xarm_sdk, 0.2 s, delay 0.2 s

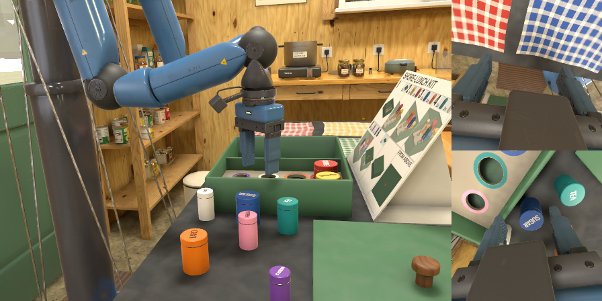R 464 -223 122, -1 0 -100, 73 -68 0, 62. L 387 468 157, 0 0 -100, 0 -100 0, 94. Base. Camera 550 -953 357, -20 94 -27, 98 19 -5
right.set_servo_cartesian([464.3, -222.6, 121.8, -179.7, 0.2, 46.8])
right.set_gripper_position(563)
left.set_servo_cartesian([387.0, 468.0, 156.6, -180.0, 0.0, 0.0])
left.set_gripper_position(850)
base.move(0.0, 0.0, 0.0)

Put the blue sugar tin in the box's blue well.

right.set_servo_cartesian([442.8, -247.8, 104.5, -179.7, -0.1, 54.5])
left.set_servo_cartesian([387.3, 468.1, 156.4, -180.0, 0.0, 0.0])
